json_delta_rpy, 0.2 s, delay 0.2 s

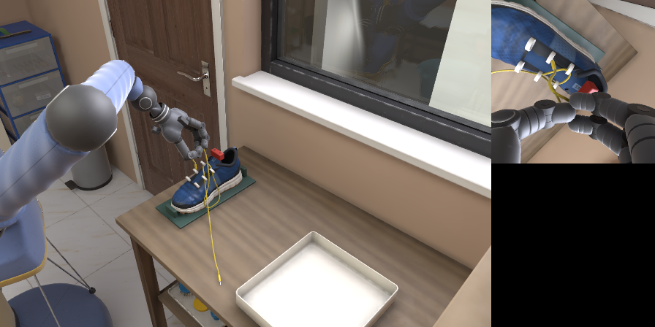R 715 -164 193, 59 -6 -80, 56 75 35, 0, tips 0 -8 157, 15 5 159, -15 5 159. Base. Camera 374 -1256 961, 33 74 -59, 91 -42 -2

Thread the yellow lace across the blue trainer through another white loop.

{"arm": {"position": {"x": -0.1, "y": -0.2, "z": -0.6}}}
